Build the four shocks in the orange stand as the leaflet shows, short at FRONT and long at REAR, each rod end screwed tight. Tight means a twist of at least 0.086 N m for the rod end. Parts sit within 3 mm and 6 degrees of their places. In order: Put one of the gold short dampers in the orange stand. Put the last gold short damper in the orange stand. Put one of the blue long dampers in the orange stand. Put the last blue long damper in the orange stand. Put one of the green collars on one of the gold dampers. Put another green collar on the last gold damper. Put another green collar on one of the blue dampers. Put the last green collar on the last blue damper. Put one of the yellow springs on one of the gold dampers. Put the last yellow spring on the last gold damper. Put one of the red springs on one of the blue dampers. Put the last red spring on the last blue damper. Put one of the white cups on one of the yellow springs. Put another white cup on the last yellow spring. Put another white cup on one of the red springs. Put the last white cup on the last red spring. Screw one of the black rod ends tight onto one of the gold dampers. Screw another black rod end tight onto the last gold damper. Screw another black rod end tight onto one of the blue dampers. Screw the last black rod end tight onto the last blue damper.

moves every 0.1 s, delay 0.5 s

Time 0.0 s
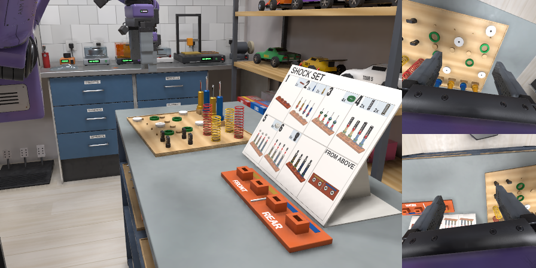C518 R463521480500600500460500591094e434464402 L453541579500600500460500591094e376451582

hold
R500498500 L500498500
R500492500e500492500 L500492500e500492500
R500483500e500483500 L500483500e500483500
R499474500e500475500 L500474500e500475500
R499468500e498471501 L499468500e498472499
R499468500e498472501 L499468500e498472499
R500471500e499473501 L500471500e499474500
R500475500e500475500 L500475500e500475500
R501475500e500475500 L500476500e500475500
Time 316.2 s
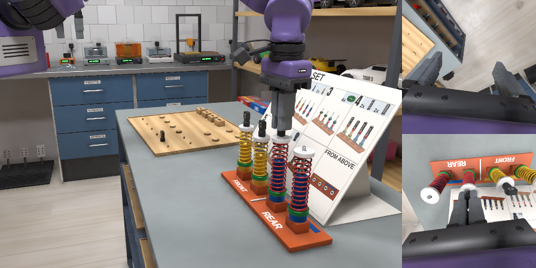C518 R540547420500600500480500598008e479456466 L377514602500600500413500550094e313424560

R500500500500531501500
R499500499500526501500
R499500499500525501500
R499500499500523500500
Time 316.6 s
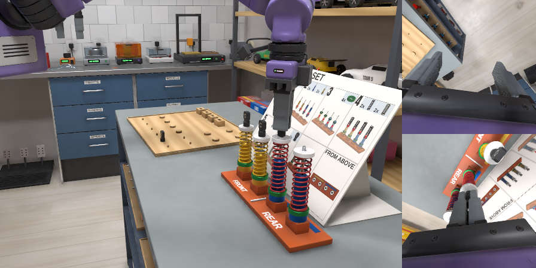C518 R540547420500600500563500578008e480458469 L377514602500600500413500550094e313424560

R499500500500517500500
hold
hold
hold
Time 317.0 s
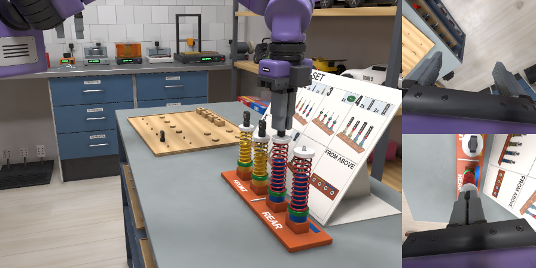C518 R540547420500600500588500548008e480459469 L377514602500600500413500550094e313425560

hold
R500500500500500501524
hold
hold
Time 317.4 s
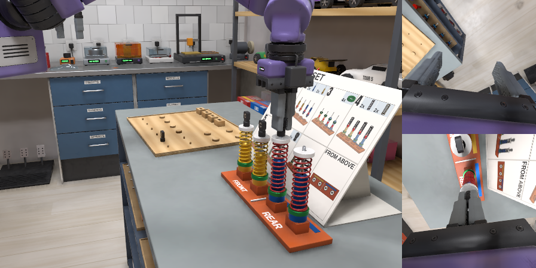C518 R540547420500600500595500531008e480459470 L377514602500600500413500550094e313425560

hold
hold
hold
R500500500500495500500
R500500500500475500500e500500501
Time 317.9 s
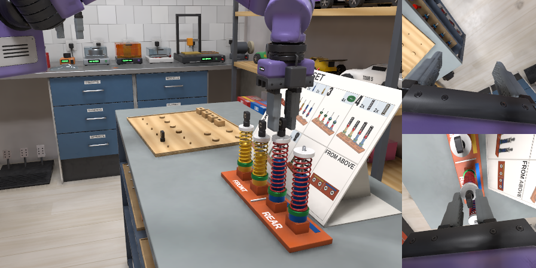C518 R540547420499600500595500530032e481459469 L377514602500600500413500550094e313425560

R500500500500451499500
R500500500500434499500
R499500500500427499500e498494495
R499499500500425500500
R499499500500425500500
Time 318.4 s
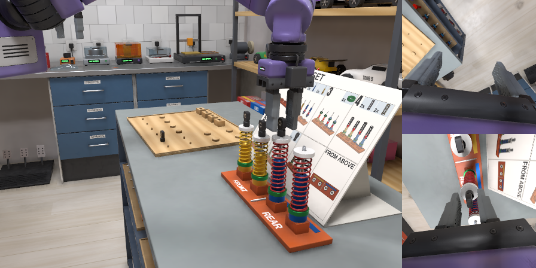C518 R540547420499600500592501538032e481459469 L377514602500600500413500550094e313424560

R500500500499425500500e498493492
R500500500500425500500
R500500500500425500500e497493492
R500500500500425500500
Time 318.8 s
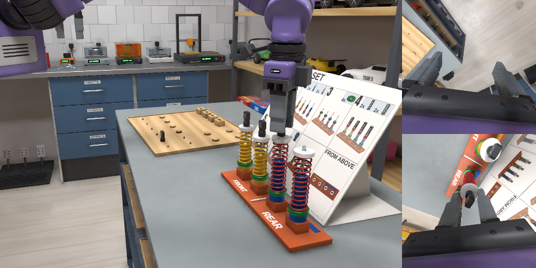C518 R540547420500600500535500594032e480457468 L377514602500600500413500550094e313425560

R500500500500425499500
R500500500500425499500e496492488
R500499500500425499500
R499500500500429500500
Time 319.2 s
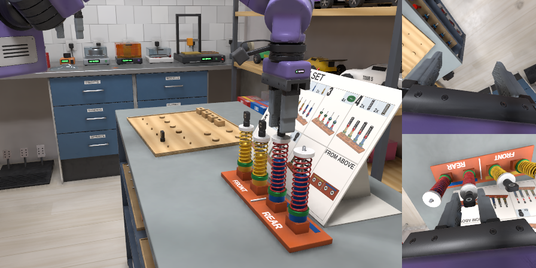C518 R540547420500600500448500586032e479455464 L377514602500600500413500550094e313424560

R499500500500450500500
R500500500500474500468
hold
hold
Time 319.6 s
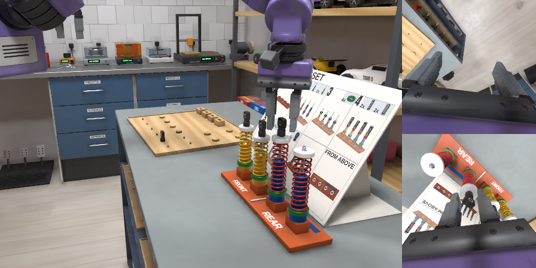C518 R540547420500600500401500513032e478452460 L377514602500600500413500550094e313425560

hold
hold
hold
R500499500500525500500
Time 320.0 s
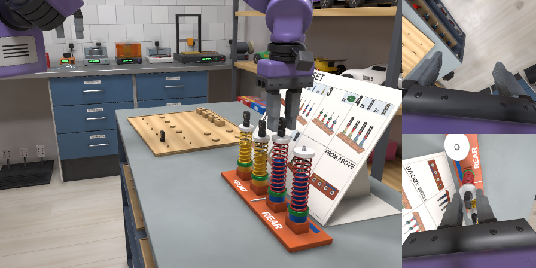C518 R540547420500600501405500469009e477451457 L377514602500600500413500550094e313425560

R500499500500550500500e504506514
R500499500500569500500
R500499500499574500500
R500499500499575500500
R499499500499575500500e504509514
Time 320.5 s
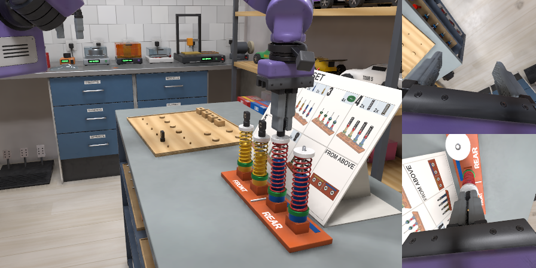C518 R540547420500600500403500475008e477451457 L377514602500600500413500550094e313425560

R499500499500575500500
R499500499500575500500
R499500500500575500500e503508511
R500499500500575501500
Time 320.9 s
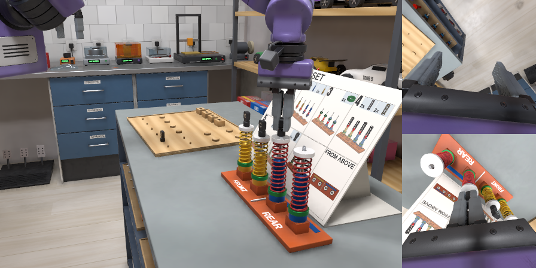C518 R540547420500600500417500556008e478453463 L377514602500600500413500550094e313424560

R500499500500575501500
R500499500500572501500e502508508
R499499500500558500500
R499499500499542500500
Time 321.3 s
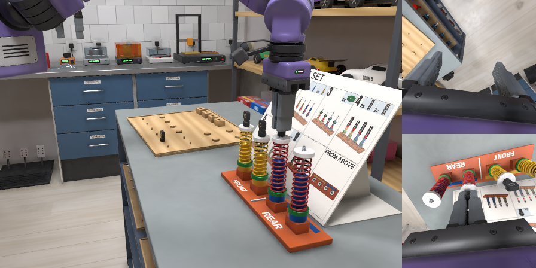C518 R540547420500600500492500600008e479456466 L377514602500600500413500550094e313424560

R499499500500530500500
R499499499500526500500
R499499499500525500500
R499499499500524501500
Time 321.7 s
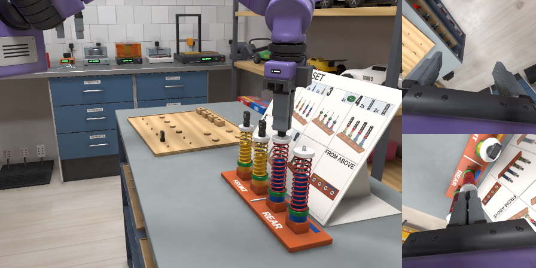C518 R540547420500600500569500572008e480459469 L377514602500600500413500550094e313424560

R499499500500516501500
hold
R499499500499502500500
hold
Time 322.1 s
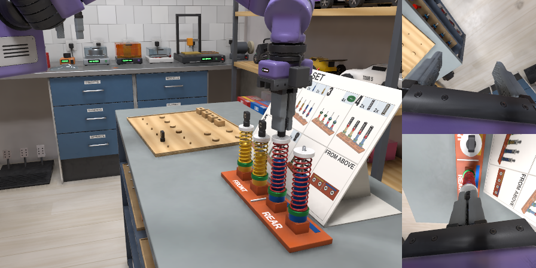C518 R540547420500600500590500544008e480459469 L377514602500600500413500550094e313424560

hold
R499499500500500500524
hold
hold
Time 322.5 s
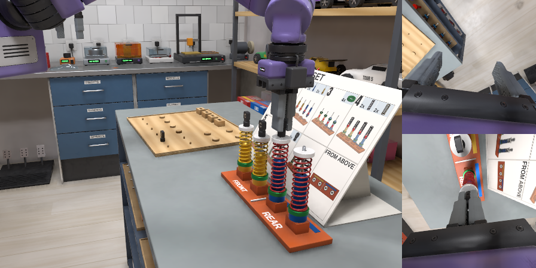C518 R540547420500600500595500531008e480459470 L377514602500600500413500550094e313424560

R500500500
R500500500500496501500
R500500500500475500500e501502500
R500500500500451500500
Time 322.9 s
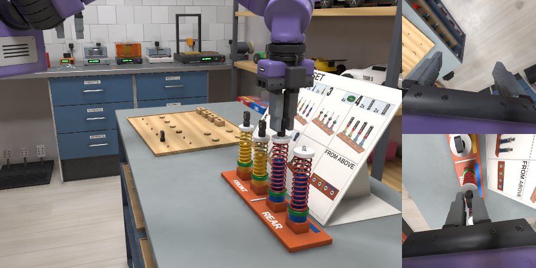C518 R540547420500600500595500531032e480459470 L377514602500600500413500550094e313424560

R500500500500434500500
R500500500500427500500
R500500500500425500500e498494495
R500500500500425499500
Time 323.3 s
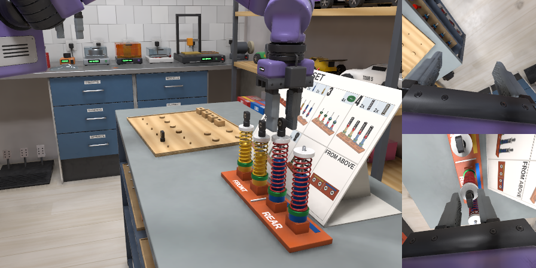C518 R540547420500600500592500538032e481459469 L377514602500600500413500550094e313424560

R500500500500425499500
R500500500500425500500e497493492
R500500500500425500500
R499499500499425500500
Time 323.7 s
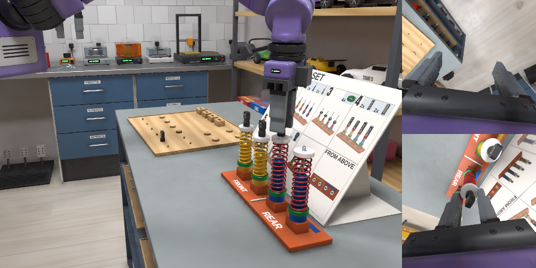C518 R540547420500600500535500594032e480457467 L377514602500600500413500550094e313425560

R500499500500425499500e496492490
R500499500500425499500
R500500500500425500500
R500500500500429500500
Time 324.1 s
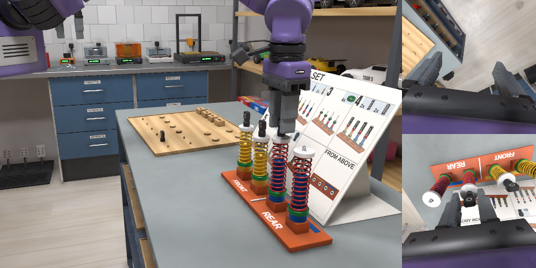C518 R540547420500600500448500586032e479455465 L377514602500600500413500550094e313424560

R499500500500450500500
R500500500500474500468
hold
hold
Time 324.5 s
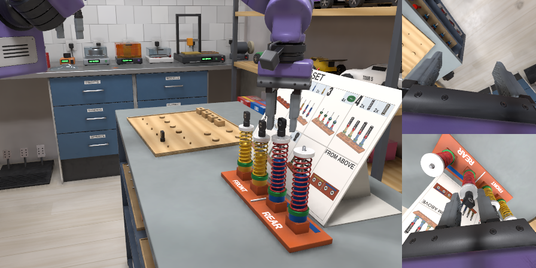C518 R540547420500600500401500513032e478452460 L377514602500600500413500550094e313425560

hold
hold
hold
R499500500500525499500e502502509
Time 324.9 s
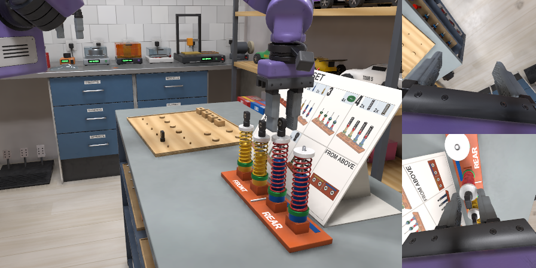C518 R540547420500600500405500469008e477451457 L377514602500600500413500550094e313425560

R499500500500550500500
R500500500500569500500
R500500500500574500500
R500500500499575500500e504509516
R500500500499575500500
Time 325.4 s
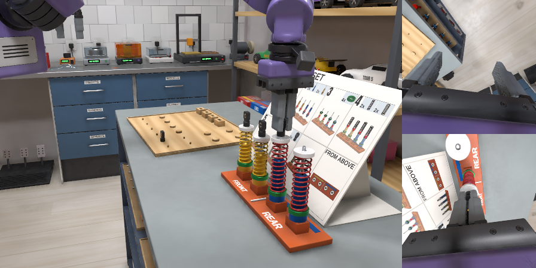C518 R540547420500600500403500474008e477451458 L377514602500600500413500550094e313425560

R500500500500575500500
R500500500500575500500e503508511
R500500499500575500500
R500500499500575501500e503510510
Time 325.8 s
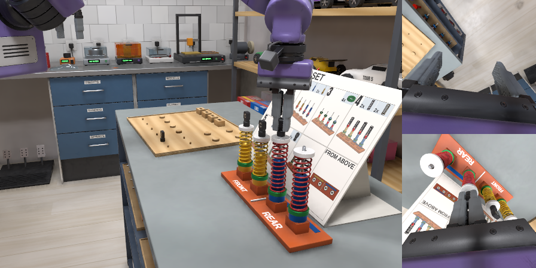C518 R540547420500600500417500556008e478453463 L377514602500600500413500550094e313424560

R500500499500575501500
R499500499500572501500
R499500500499558500500
R499500500499542500500e501504506
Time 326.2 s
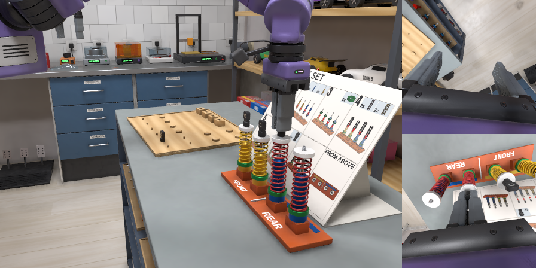C518 R540547420500600500492500600008e480456467 L377514602500600500413500550094e313424560

R499500500499531501500
R499499499500526501500
R500499499500525501500
R499500499500523500500
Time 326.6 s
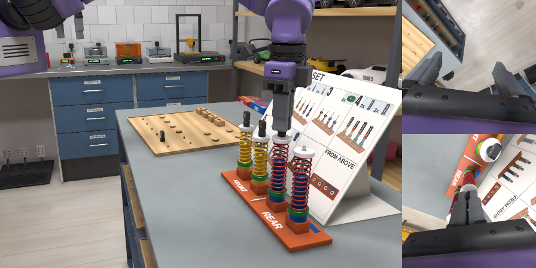C518 R540547420500600500569500572008e480458469 L377514602500600500413500550094e313424560

R499500500500516500500
hold
hold
hold
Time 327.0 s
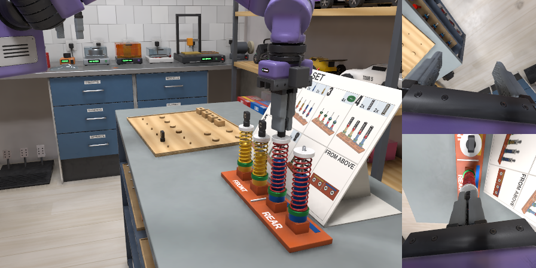C518 R540547420500600500590500544008e480459469 L377514602500600500413500550094e313424560

hold
R500500499500500501524
hold
hold
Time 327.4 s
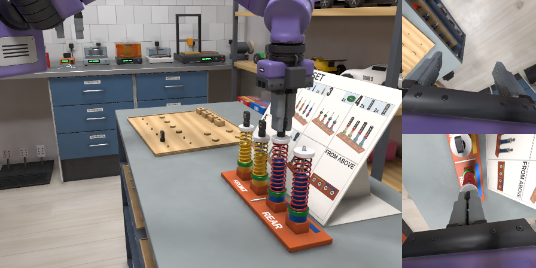C518 R540547420500600500595500531008e480459470 L377514602500600500413500550094e313424560

hold
R499499501499496500500
R499499501500475500500e500501503
R500499500500451499500
R500500500500434499500
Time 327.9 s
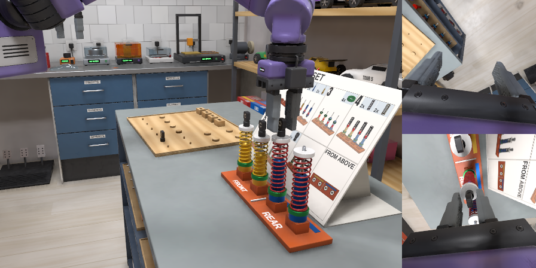C518 R540547420499600500595500531032e481460469 L377514602500600500413500550094e313424560

R500500500500427499500
R500500500500426500500e498494494
R500500500500425500500
R500500500500425500500
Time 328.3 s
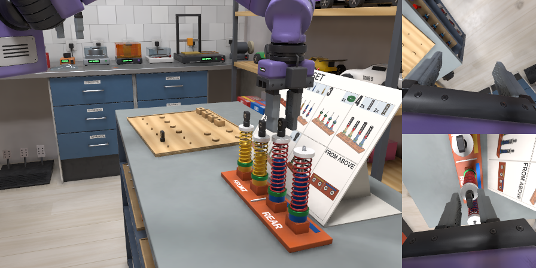C518 R540547420499600500589501545032e481460470 L377514602500600500413500550094e313424560

R500500500500425500500e497493492
R500500500500425500500
R499499500499425500500
R500499500500425499500e497492490
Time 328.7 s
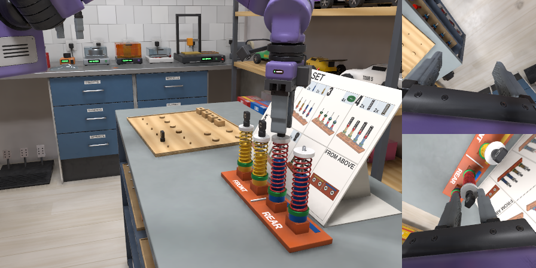C518 R540547420500600500524500597032e480457467 L377514602500600500413500550094e313424560

R500499500500425499500
R500500500500425500500
R500500501500429500500
R499500500500450500500
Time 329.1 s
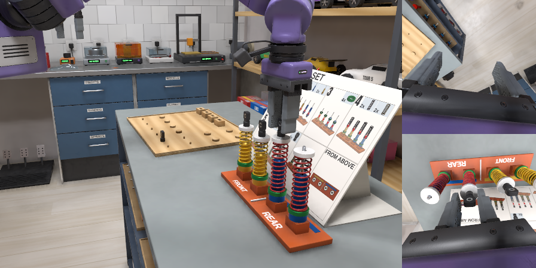C518 R540547420500600500439500579032e479455464 L377514602500600500413500550094e313425560

R500500500500474499468
hold
hold
hold
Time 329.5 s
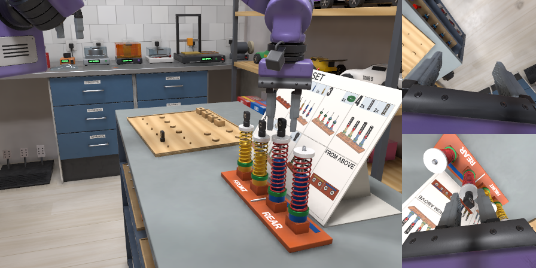C518 R540547420500600500400500502032e478452459 L377514602500600500413500550094e313424560

hold
hold
R500500500500525500500
R500500500500550500500e504507513
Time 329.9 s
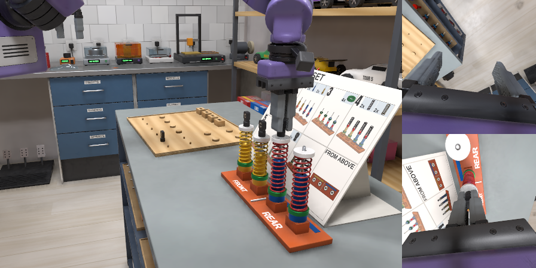C518 R540547420501600500405501469008e477451458 L377514602500600500413500550094e313424560

R500500500500569500500
R500500500500574501500
R500500500500575501500
R499500500500575500500e504509514
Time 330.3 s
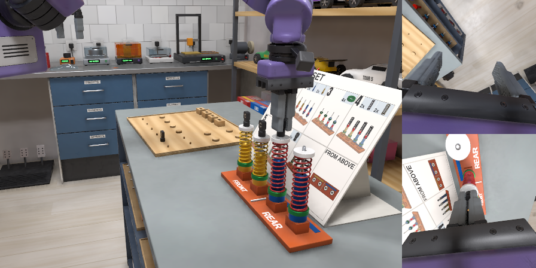C518 R540547420501600500403501475008e477451458 L377514602500600500413500550094e313424560

R499500500500575500500
R499500500500575500500
R500500500500575501500e503509510
R500500499500575501500
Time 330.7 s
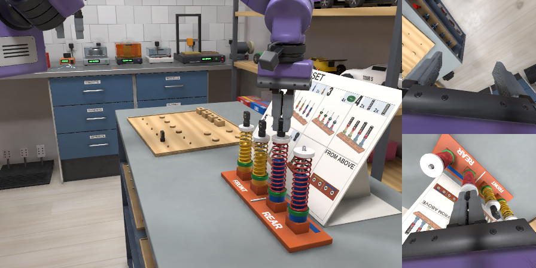C518 R540547420500600500417500556008e479454463 L377514602500600500413500550094e313424560

R500500499500575501500
R499500500500572501500e502508507
R499500500499558500500
R499500500499542500500
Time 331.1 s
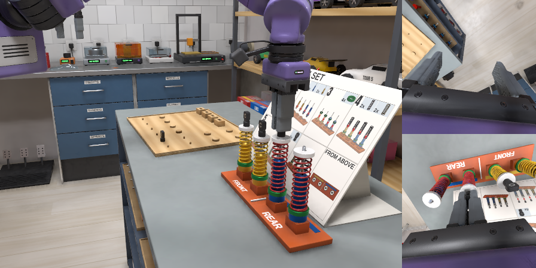C518 R540547420500600500492500600008e480456467 L377514602500600500413500550094e313424560

R499500500500530500500
R500500499500526501500
R500500499500525501500
R500500499500524501500
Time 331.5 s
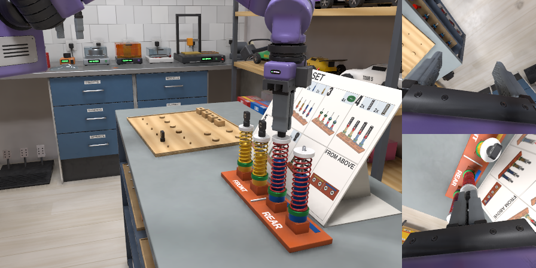C518 R540547420500600500569500572008e480459469 L377514602500600500413500550094e313425560

R499500500500516500500
hold
hold
hold
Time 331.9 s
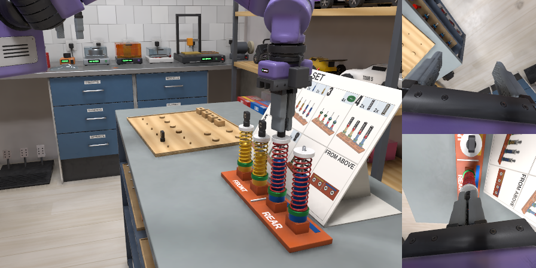C518 R540547420500600500590500544008e481460470 L377514602500600500413500550094e313425560

hold
R500500499500500501524
hold
hold
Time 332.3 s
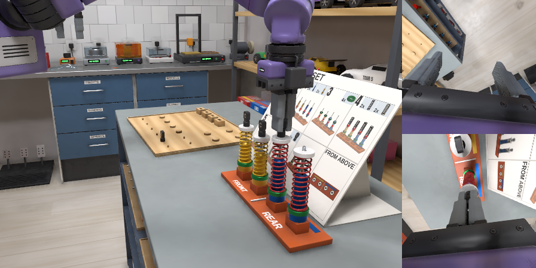C518 R540547420500600500595500531008e481460470 L377514602500600500413500550094e313425560

hold
hold
hold
R499499501500496500500
R499499500500476500500e500500502
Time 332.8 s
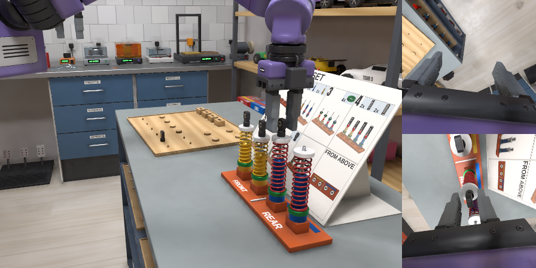C518 R540547420499600500595500531032e481460469 L377514602500600500413500550094e313425560

R500499500500452499500
R500500500500434499500
R500500501500427499500e498494495
R500500500500425500500
R500500500499425500500
R500500500500425500500e497493494
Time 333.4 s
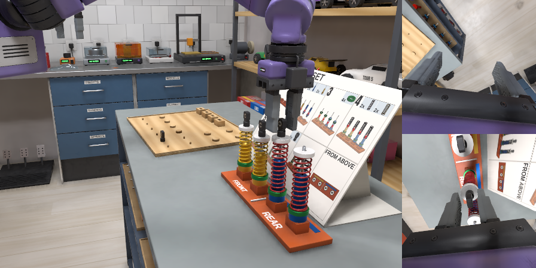C518 R540547420499600500589501545032e481460470 L377514602500600500413500550094e313424560

R499500500500425500500
R499500500500425500500
R500500500500425500500e497493491
R500499500500425499500
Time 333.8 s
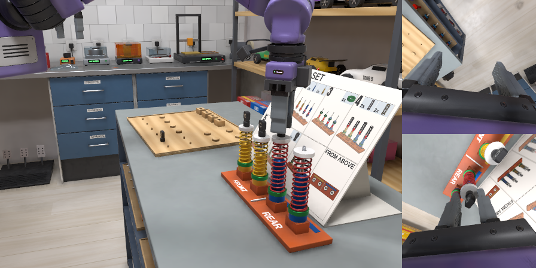C518 R540547420500600500524500597032e480457467 L377514602500600500413500550094e313425560

R500499500500425499500
R500500501500425500500
R500500500500429500500e496493487
R500500500500450500500
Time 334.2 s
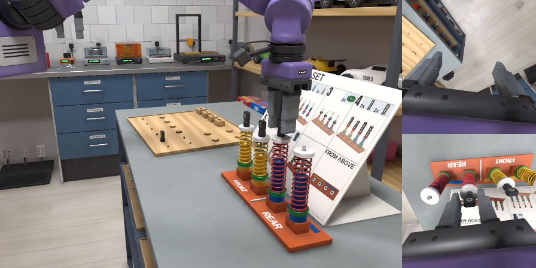C518 R540547420500600500439500579032e479455464 L377514602500600500413500550094e313424560

R500499500500474499468
hold
hold
hold
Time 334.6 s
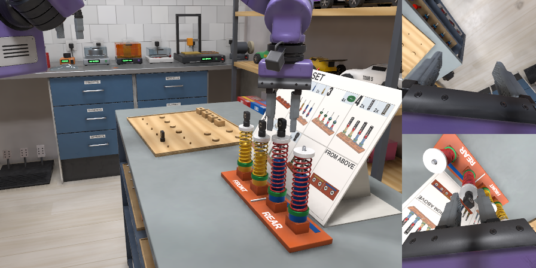C518 R540547420500600500400500502032e478452459 L377514602500600500413500550094e313425560

hold
hold
R500500500500525500500
R500500500500550500500
